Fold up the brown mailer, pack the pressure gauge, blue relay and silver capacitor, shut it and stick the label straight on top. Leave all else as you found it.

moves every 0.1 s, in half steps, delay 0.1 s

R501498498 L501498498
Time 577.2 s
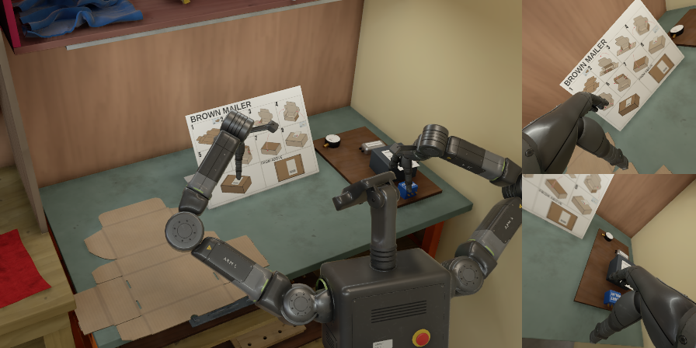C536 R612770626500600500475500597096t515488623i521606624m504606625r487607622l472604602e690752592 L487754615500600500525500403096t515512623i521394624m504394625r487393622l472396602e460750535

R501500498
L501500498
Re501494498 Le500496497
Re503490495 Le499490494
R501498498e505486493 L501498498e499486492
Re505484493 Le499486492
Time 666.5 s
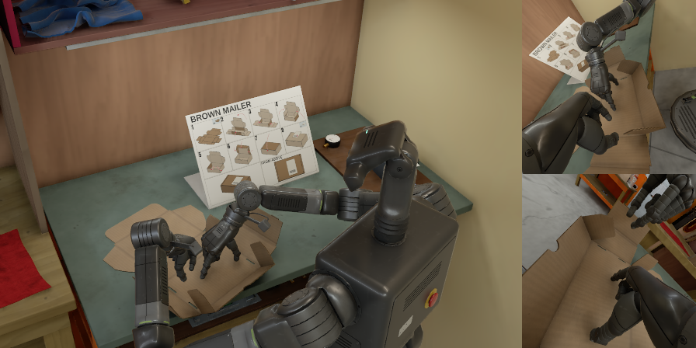C536 R479803560500600501422500437069t516490622i516604624m506543574r491540566l479539559e572765585 L461776527507600495464498407013t515473624i515433625m506457570r490459562l478461558e459760440

Lm500500502r500500502l500500501
L488500511r500501501
L465502529499498502500m500500502r500501501
L442506548
L429508560500498500500
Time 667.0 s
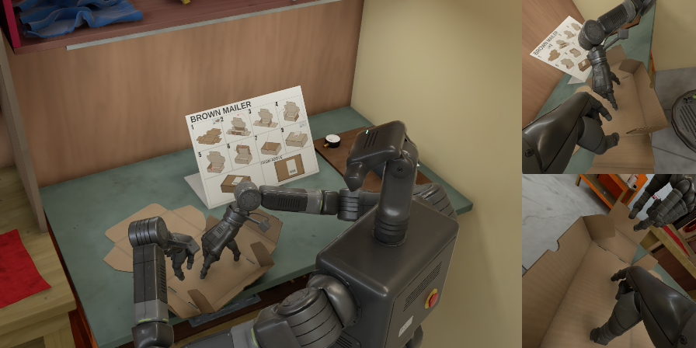C536 R479803560500600501422500437069t516490622i515604624m506543574r491540566l479539559e572765585 L459776530507600495464497407014t515474624i515432625m507456573r490460566l479461559e458759442

Rt501502501 L420508566500498500500
L415508570
L415516570500498503500t500496500i500505500
L421528564
L442546548500498503500t500496500i501505500
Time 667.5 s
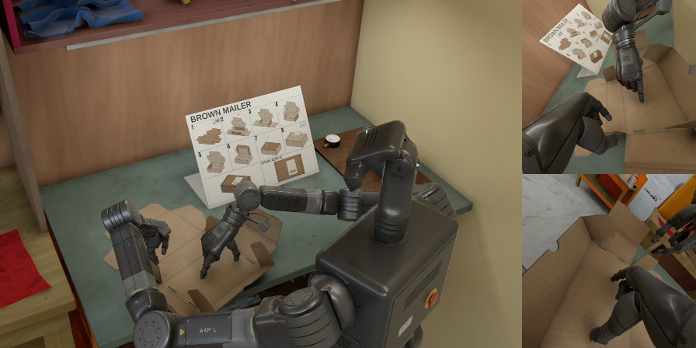C536 R479803560500600501422500437069t516490622i515604624m506543574r491540566l479539559e572765585 L439779546507600494466497406013t515473624i515433625m507456574r490460566l479461559e457752461

L470562525t500496500i501505500
Rt501502500 L489558509i501505500
L497532500t500497500i500505500
Lt500496500i500505500
Li500505500
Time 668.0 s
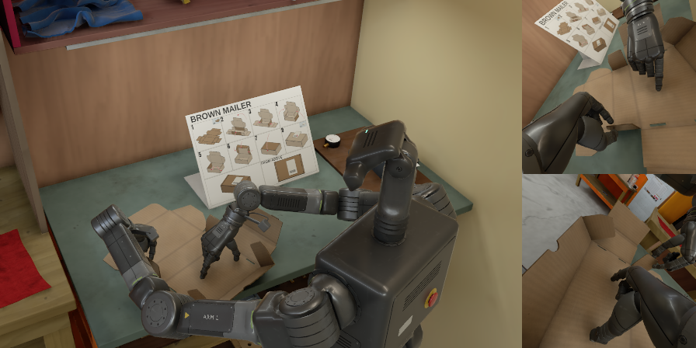C536 R479803560500600501422500437069t516490622i516604624m506543574r491540566l479539559e572765585 L432791552506600494466497406003t515467624i516442626m507456574r490460566l479461559e460751470

Ri502487503 Lt500496500i501505500
L500500500t500496500i501505499
L505496496505498506500t500496500
L517488490516498519500t500496499i501505499
L529480479527500531500t501488495i502513495m500500497r500499498l500500498
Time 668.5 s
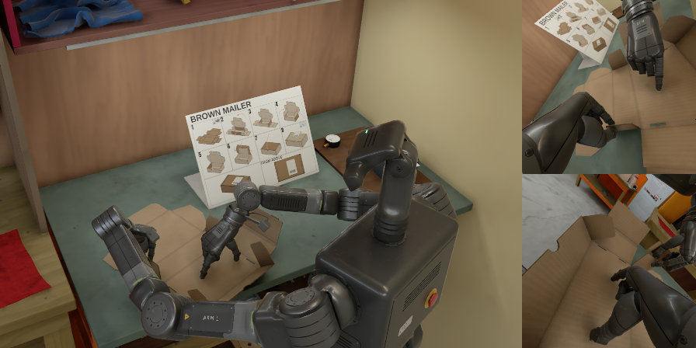C536 R479803560500600501422500437069t516490622i516604624m506543574r491540566l479539559e572765585 L432791552505600495467497406000t515463625i517447626m507456574r490460566l479461559e460752469

Ri501487503 L539478471532502537500t503481492i504521490r500500497l501500497
L549484468532502537500t503480491i504523489m500500497
L555490470532500537500t504479492m500500497r500500497l501499497
L558500472530500533500t505480492m500500497r500500497
L557508474527502528500m500500497l500500498
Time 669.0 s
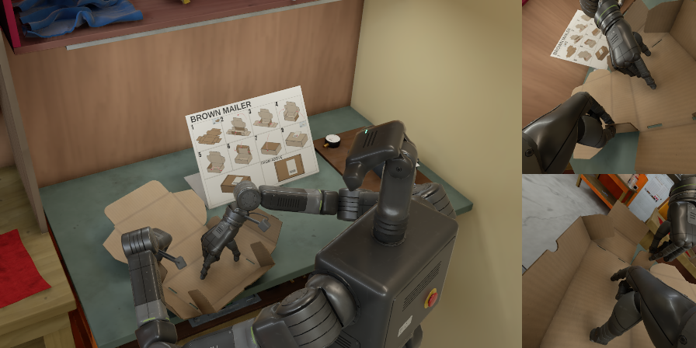C536 R479803560500600500422500437069t516490622i516604624m506543574r491540566l479539559e572765585 L439787547475595521466511407000t513460623i517448625m507456571r491460562l479461556e462765445

L552516478518502520500i504523489m500500497r500500497l500500498
L547522482511500512500
L541528487507500507500m500500497r500499497l500499498
L534530490
L528530491502500501500m500500497r499499498l500499498
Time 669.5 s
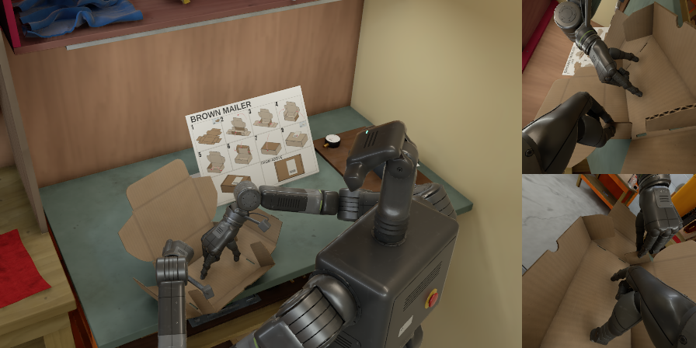C536 R479803560500600501422500437069t516490622i516604624m506543574r491540566l479539559e572765585 L450789542459584536463521409000t513459623i517448626m507456566r491460558l479460553e469772430

Ri500487503 L523530492
L516528494t507482493m500499498r499499499l500499499
L512526496
L509524497
Rt503502500 L506522499r500498499
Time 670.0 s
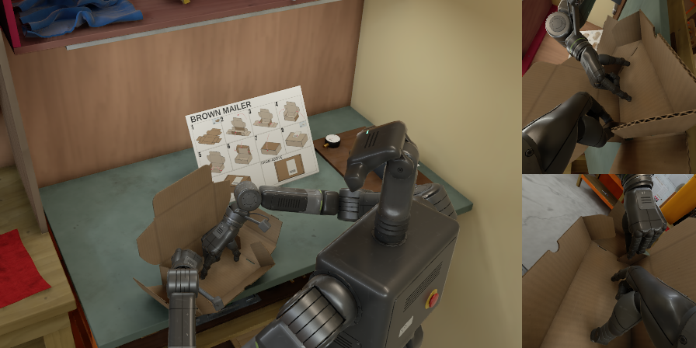C536 R479803560500600501423500437069t515490622i515604624m506543574r491540566l479539559e572765585 L455793540458583537463522410000t514459623i517448626m507455563r490458556l478459551e473775426

L500518503
hold
hold
Rt504501501i502487504
hold
